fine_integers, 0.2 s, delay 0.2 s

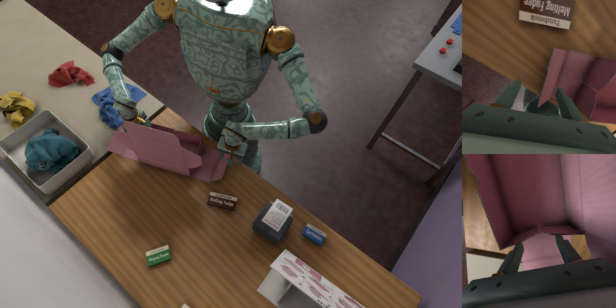R 450 -207 90, -1 11 -99, 99 15 1, 64. L 395 201 105, 1 -6 -100, 13 -99 6, 70. Base. Camera 1014 504 1334, -45 -22 -86, -44 90 0
44963,-20693,8956,-19937,-23191,-1174,6395,39545,20065,10530,30782,1973,174,7008,0,0,0

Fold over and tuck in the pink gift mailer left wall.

44912,-20734,8169,-19967,-23197,-1065,6462,39779,19357,10422,30833,2010,343,7008,28,8,-6
